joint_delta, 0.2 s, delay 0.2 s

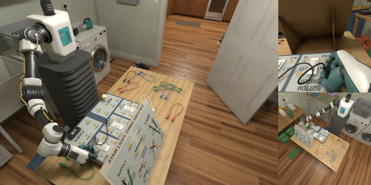R joints 27 40 57 81 -58 -4, 553 -445 49, 17 67 -72, 97 -26 -1, 1, tips 21 36 105, 19 59 108, 6 45 63, -10 42 57, -22 41 51. Torso joints 446. Base. Camera 913 -711 830, -29 68 -67, 91 41 3

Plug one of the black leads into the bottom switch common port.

R493501509497499511499t499517489i504480487m500500500r499501499l501499500
